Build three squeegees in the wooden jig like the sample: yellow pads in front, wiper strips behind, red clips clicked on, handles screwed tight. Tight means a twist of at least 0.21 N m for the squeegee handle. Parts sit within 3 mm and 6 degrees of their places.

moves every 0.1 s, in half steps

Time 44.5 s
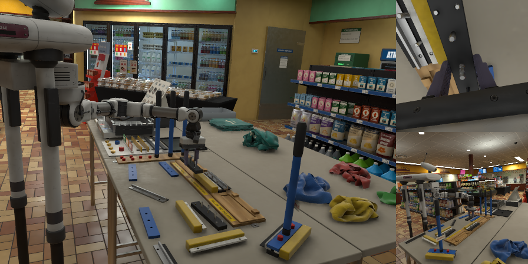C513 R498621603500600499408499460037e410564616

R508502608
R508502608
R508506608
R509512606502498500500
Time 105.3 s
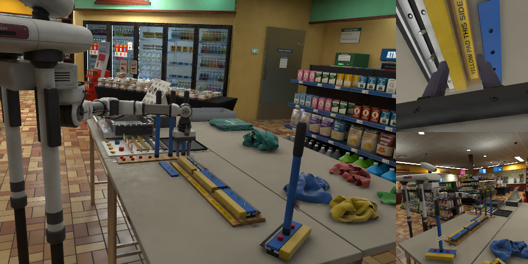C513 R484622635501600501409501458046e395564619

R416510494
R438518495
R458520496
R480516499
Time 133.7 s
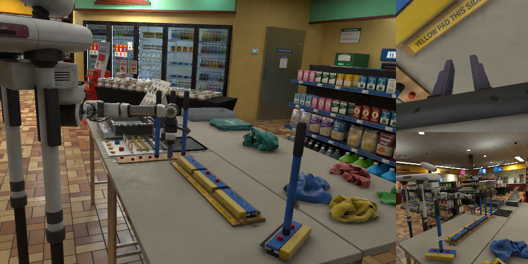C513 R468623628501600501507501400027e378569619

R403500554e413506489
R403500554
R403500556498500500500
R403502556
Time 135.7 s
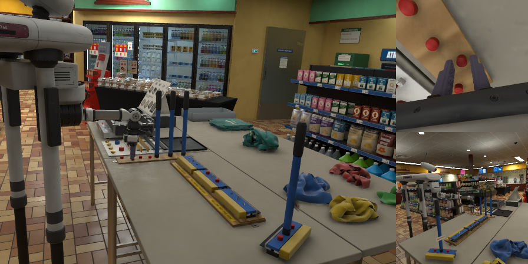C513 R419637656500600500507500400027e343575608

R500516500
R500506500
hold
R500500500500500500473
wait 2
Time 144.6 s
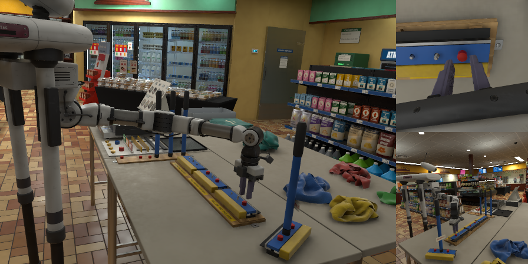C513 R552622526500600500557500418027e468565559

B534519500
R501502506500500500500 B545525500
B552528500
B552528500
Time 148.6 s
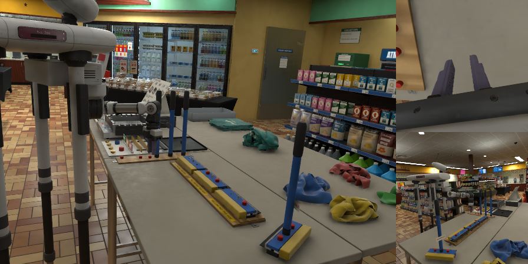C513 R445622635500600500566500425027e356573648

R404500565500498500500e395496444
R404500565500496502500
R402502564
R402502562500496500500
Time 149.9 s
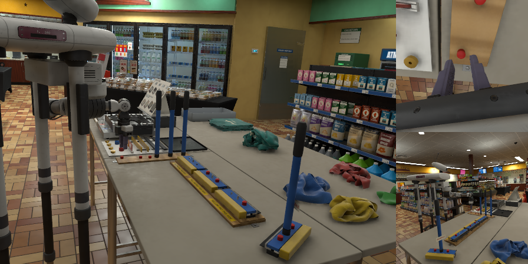C513 R405626660500600500569500428027e323571624

R490532497502500498500
R490548497
R494552497
R498548500
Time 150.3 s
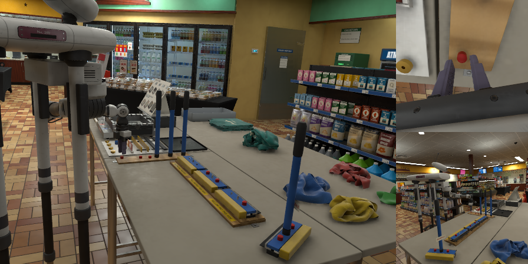C513 R403634659500600500569500428027e322575621

R500536500
R500518500
hold
hold
R500500498500500500473
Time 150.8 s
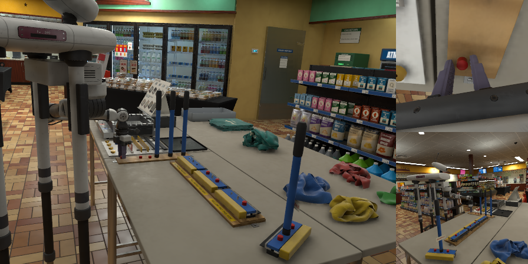C513 R403639660500600501569500428027e322577621

hold
hold
hold
hold
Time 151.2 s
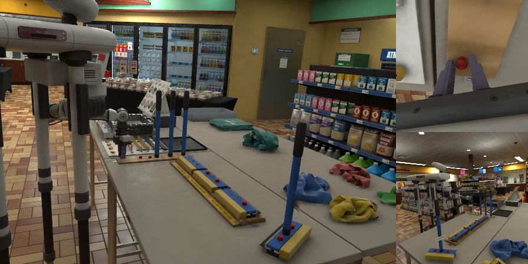C513 R403639659500600501569500428017e322577620

hold
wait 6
R500500502
hold
hold
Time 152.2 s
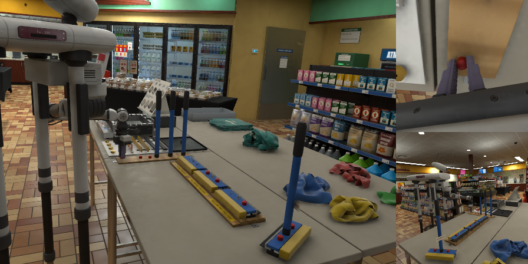C513 R403639660500600501569500428017e322577621

hold
R500480500
R500458498
R512438490e502478510
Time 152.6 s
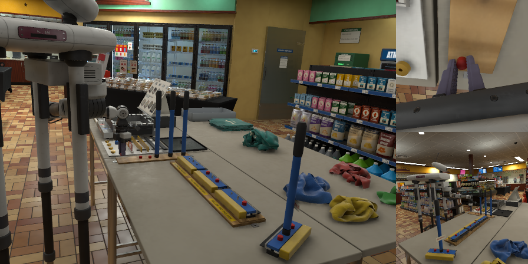C513 R403634659500600501569500428017e322575621

R526432477e511478520
R551440457500498500500e525484534
R572456440e541488549
R585476428500496500500e554502557
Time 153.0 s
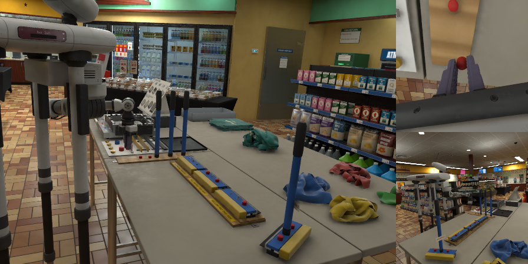C513 R415623650500600501570501428017e326571627

R590490424e570510561
R592498423498496500500
R592500423498496500500
R590502422500496500500
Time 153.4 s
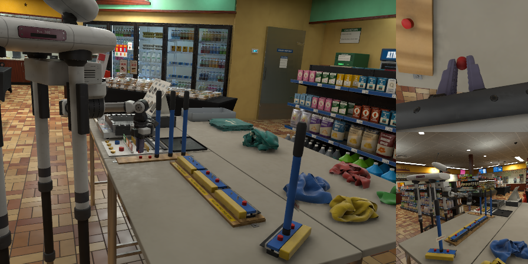C513 R434622634500600501572500430017e342573640

R590502422500496500500
R590500422
R592500423500496500500e630482552
R592502423e633474544
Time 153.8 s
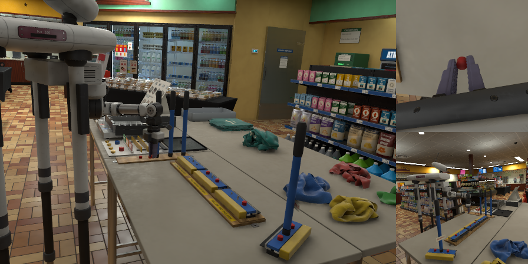C513 R453622619499600501574501432017e367573652

R590502422500496500500e637490528
R590500422
R592500425500496498500
R592502425
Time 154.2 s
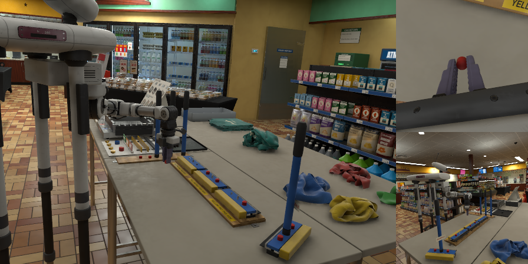C513 R472622603500600501575501434017e396572655

R590502422500496498500
R590502422
R590502422498496500500
R592502425e616506452
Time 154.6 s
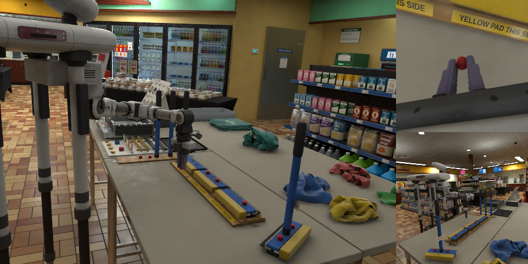C513 R490623587500600500577501436017e423572650

R592502425500496500500e611506446
R590502424
R590502424500496498500
R592502425500496498500
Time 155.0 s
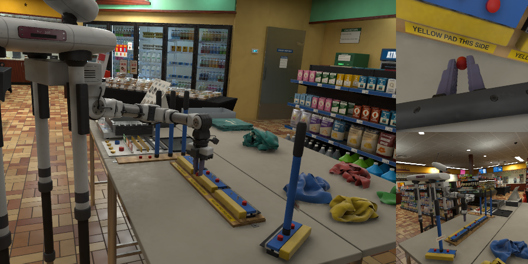C513 R509623572499600500579501438017e445572638

R592502425500496498500
R592502425
R592500427500496498500
R587500430
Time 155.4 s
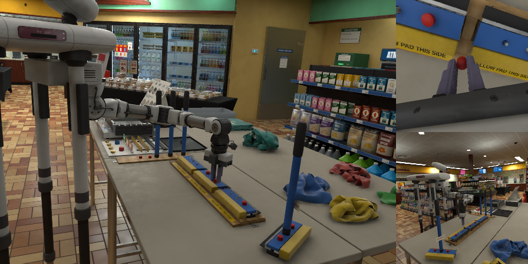C513 R528623556499600500580501440017e462570621

R578500437500498498500
R564502451500498498500
R547500467
R527500484
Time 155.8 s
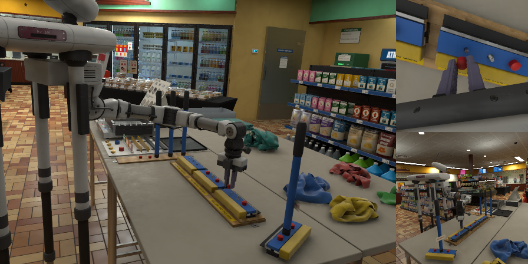C513 R540623546500600500581500441017e472568606

R509500495500500498500
hold
hold
R508512503
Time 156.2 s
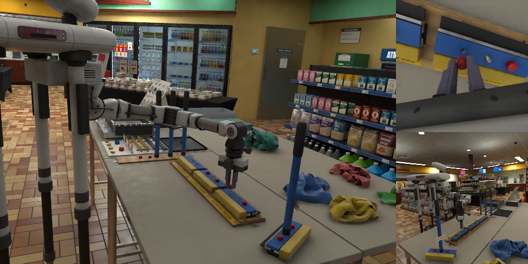C513 R540623546500600500581500441017e472568605

R513524506
R511528506
R504522503
R500518500
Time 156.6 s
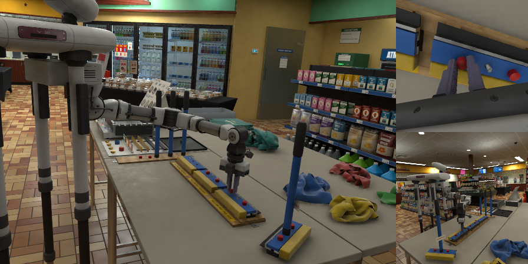C513 R542628547500600500581500441017e473570604

R500516500
R502514500
R500516500
R500522500
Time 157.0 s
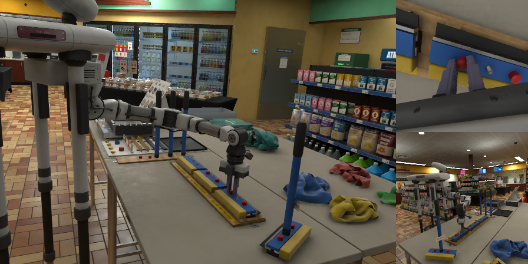C513 R542630547501600500581500441017e472571604

R500526500
R500526500
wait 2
R500514500
R500504500e498510500
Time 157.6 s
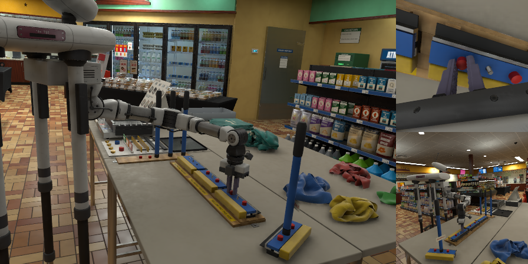C513 R542630547501600500581500441017e472571604

R500498500e500504500
R500492500
hold
hold
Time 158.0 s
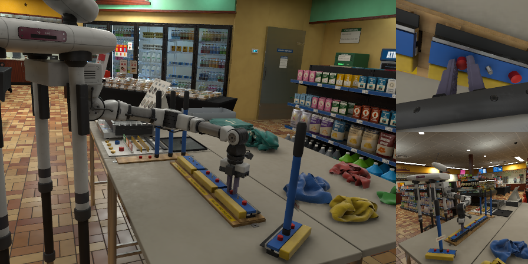C513 R542629547500600501581500441017e473571604

hold
R500502500500500500510
R500504500
hold
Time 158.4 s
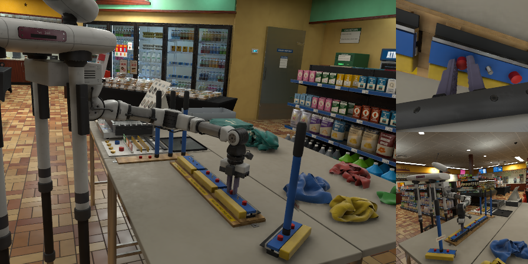C513 R542629547500600501581500441017e473571604

hold
hold
hold
hold
R500498502
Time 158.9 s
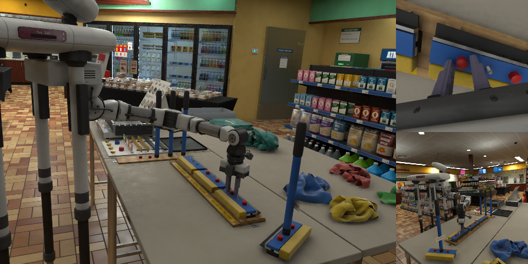C513 R542629547500600501581500441027e473571604

R499482504
R495464507500498500519
R482446526500494500500
R467440546500488500500
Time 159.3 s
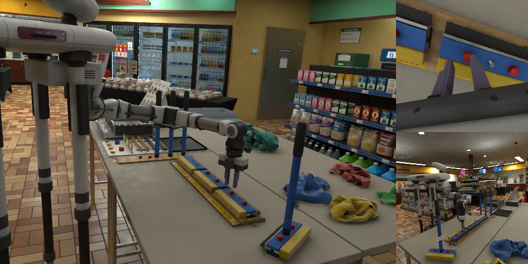C513 R540622551500600501582500443027e472568607

R454436566500484500500
R446438575500482500500
R444438581500480502500
R443438583498480502500e444468575
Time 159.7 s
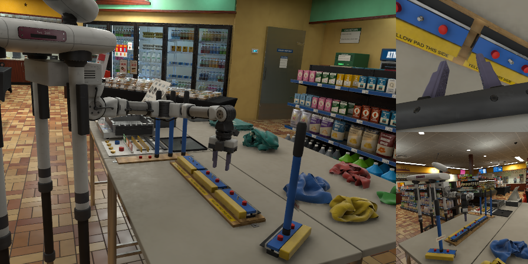C513 R529609566500600501589500454046e463563622

R441440582500480502500e436454575
R441440582500480500500e433450571
R441440582500480500500
R441440582500480502500e424442560
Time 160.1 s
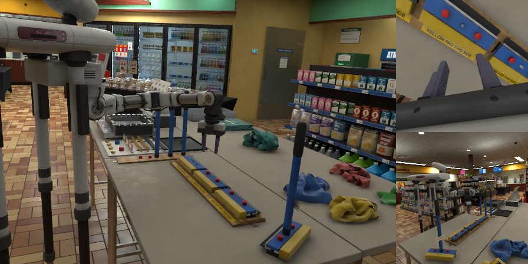C513 R516597582501600500594499467046e449555636

R441440582500480502500e421438553
R441440582500480502500e414428548
R441442582500480502500e413442542
R443440583500480502500
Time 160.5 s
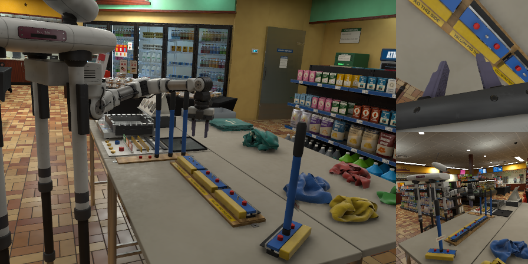C513 R504585599500600500598500481046e432542646

R441440582500480500500e411454529
R441440582500480500500e406444522
R441440582500480500500e409450517
R443442583500482502500
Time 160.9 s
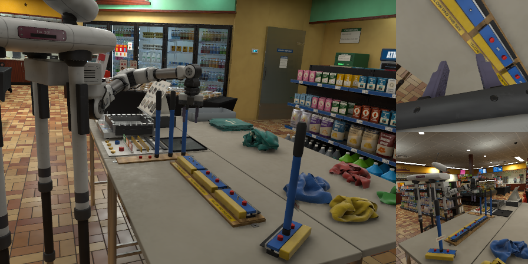C513 R492573615501600500600499495046e414532651

R443442583500482502500
R441442582500480502500
R439442582500480500500
R441442582500480500500
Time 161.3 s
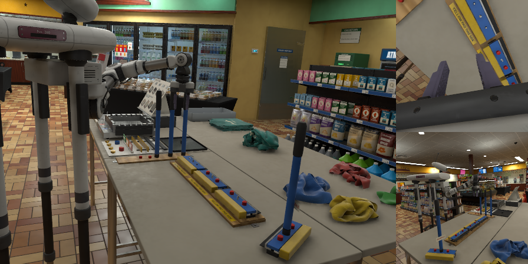C513 R480561632501600500600499508046e398527653

R441442582500480500500e429458486
R441444582500480502500e432456482
R439448584500480502500
R439452586500480500500
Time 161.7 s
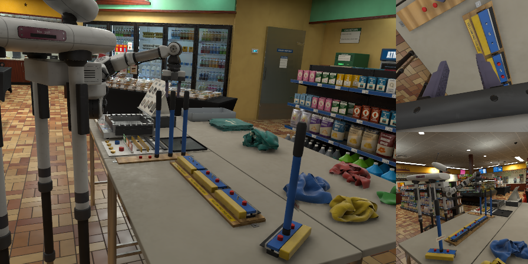C513 R468550648500600499597500522046e384520650

R436458590500480500500
R436464590502480500500
R439472584502482502500
R444482577502484502500
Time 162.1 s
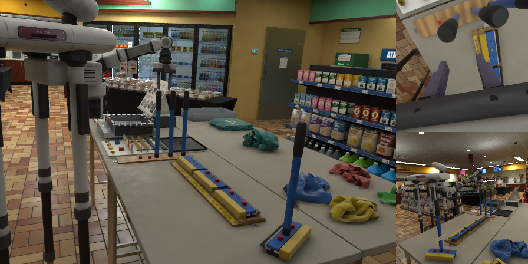C513 R455543666500600500594500535046e375518648

R454490562500486500500
R467496546500490500500
R482500524
hold
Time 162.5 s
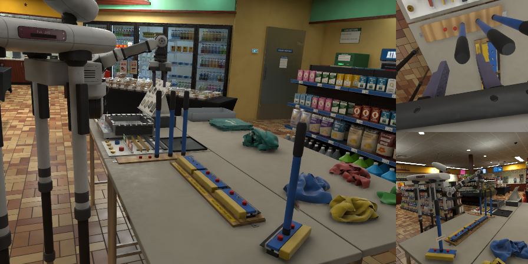C513 R449542674500600500592500540046e371519647

hold
R502500500
R500502500
R500514498e497516506
R501532496502498498500e489522506
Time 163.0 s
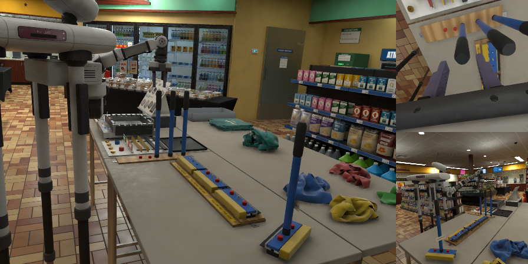C513 R449543674500600500592500540046e371519647

R503552496
R502564498
R500566500
R500560500e484516502
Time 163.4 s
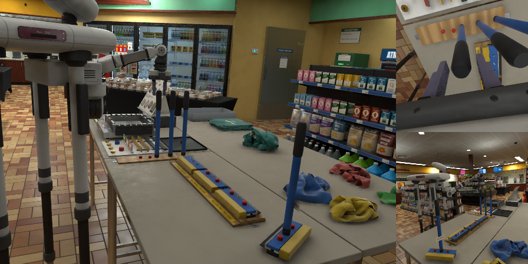C513 R449554673501600501591499541046e368525649

R500548500e486502496
R500532498e489494494
R500516500e494496497
Re498500500
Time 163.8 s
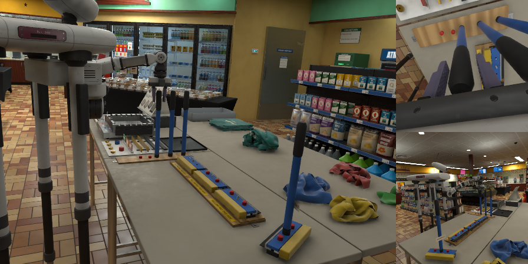C513 R449562673500600501591499541046e366525648

hold
R500500500500502500460
R500500500500502500460
R500500500500500500460
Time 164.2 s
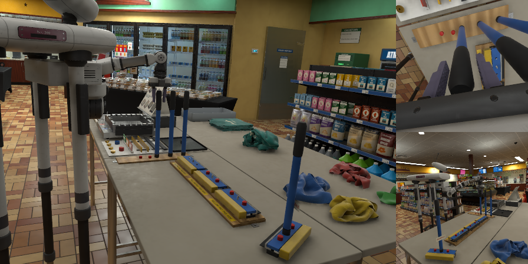C513 R449562673501600501591499540046e366526648

hold
R500500500500500500464
hold
hold
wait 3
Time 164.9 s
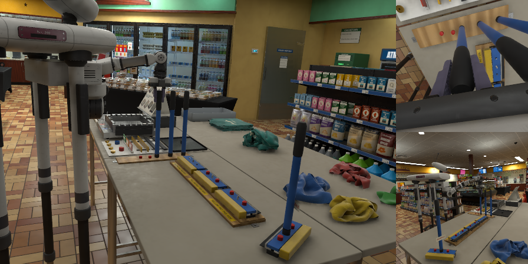C513 R449562673501600501591499541029e366526648

R500480500
R502458500
R507438493
R515434484
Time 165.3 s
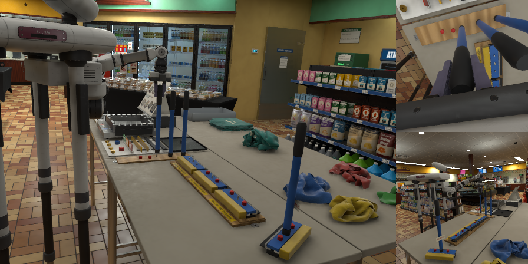C513 R450553672501600501591499540029e367522647

R534446461
R556464436500498500500
R573480418
R578488412
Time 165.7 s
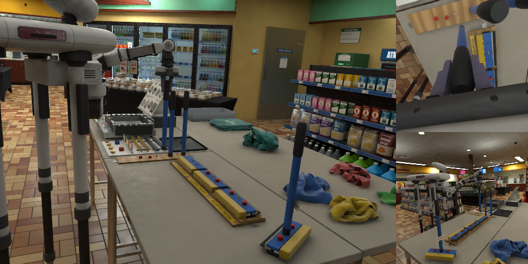C513 R462547659501600501591499541029e375515646

R578496410
R578498410500498500500
R578498410e573488499
R578498410e584510506
